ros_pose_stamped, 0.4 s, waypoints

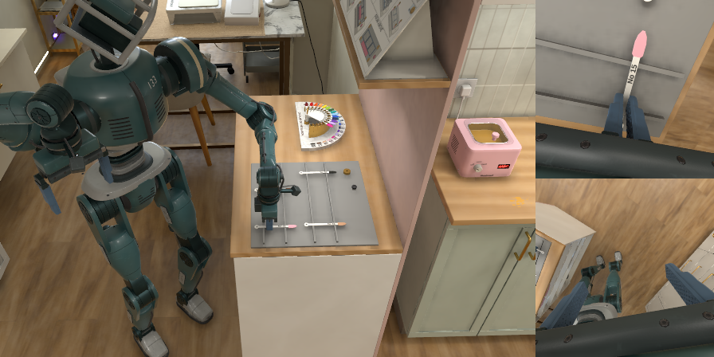R 375 -300 506, 0 0 -100, 0 -100 0, 110. L 419 204 26, 0 1 -100, 70 -71 0, 7. Base. Camera 1137 -554 1191, -51 53 -68, 73 68 -1
right_pose: {position: {x: 0.3750, y: -0.3004, z: 0.5061}, orientation: {x: -1.000, y: 0.000, z: 0.000, w: 0.001}}
right_gripper: {position: 0.1100}
left_pose: {position: {x: 0.4191, y: 0.2038, z: 0.0262}, orientation: {x: -0.926, y: -0.378, z: -0.002, w: 0.003}}
left_gripper: {position: 0.0069}
base: {forward: 0.0000, left: 0.0000, turn_left: 0.000}

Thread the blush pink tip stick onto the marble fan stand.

left_pose: {position: {x: 0.4111, y: 0.2213, z: 0.0557}, orientation: {x: -0.926, y: -0.378, z: -0.003, w: 0.002}}
left_gripper: {position: 0.0000}
base: {forward: -0.0002, left: 0.0000, turn_left: 0.000}
